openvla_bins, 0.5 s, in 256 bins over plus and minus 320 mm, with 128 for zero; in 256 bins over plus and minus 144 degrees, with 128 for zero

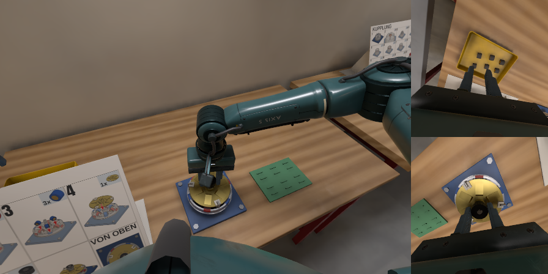R 12 122 536, 0 71 70, -100 7 -7, 35. L -548 69 492, -1 69 72, 83 -40 39, 26. Base. Head -8 45. Camera 565, 0 -70 -71

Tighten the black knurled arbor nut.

128 128 128 128 168 167 0 128 128 128 128 128 128 60 128 128 128 128 128
